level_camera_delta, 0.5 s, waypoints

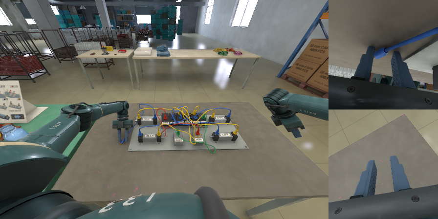R 577 382 313, 67 70 -22, -30 -1 -95, 24. L -252 569 406, 3 75 -66, 100 1 5, 29. Base. Head 19 39. Camera 585, 0 63 78, 100 0 0

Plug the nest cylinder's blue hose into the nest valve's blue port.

R500500500500500500500 L500501499500500500471 B500500500
